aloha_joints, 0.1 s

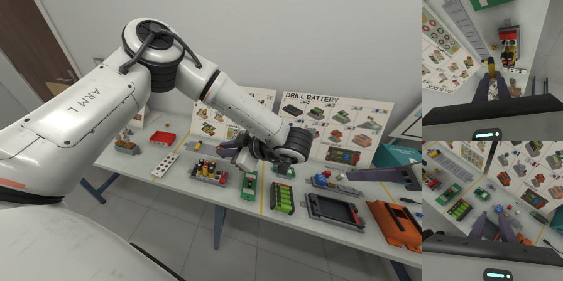R joints 80 62 -71 106 -95 66 4, 557 -226 182, 45 36 -82, 63 -77 0, 36. L joints 112 3 -123 95 -95 104 -2, 494 173 163, 32 72 -62, -92 7 -39, 20. Torso joints 386. Base. Head 27 40. Camera 146 39 515, 68 35 -64, 46 -89 0
[1.963, 0.056, -2.139, 1.649, -1.650, 1.807, -0.028, 0.16, 1.391, 1.076, -1.235, 1.843, -1.650, 1.156, 0.068, 0.28, 0.386, 0.000, 0.000, 0.000, 0.473, 0.696]

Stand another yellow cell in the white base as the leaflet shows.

[1.948, -0.023, -2.163, 1.529, -1.561, 1.860, -0.312, 0.00, 1.390, 1.076, -1.235, 1.843, -1.650, 1.154, 0.068, 0.28, 0.386, 0.000, 0.000, 0.000, 0.471, 0.697]
